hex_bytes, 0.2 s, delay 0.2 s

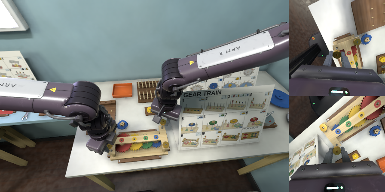R 85 523 304, 0 100 0, -91 0 41, 27. L -140 523 197, 0 100 1, 34 -1 94, 26. Base. Head -6 49. Camera 667, 0 75 66, 100 0 0

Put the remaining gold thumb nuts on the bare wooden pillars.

7F28088A4800800800D8D8068098A9800800800D8F800800800800800
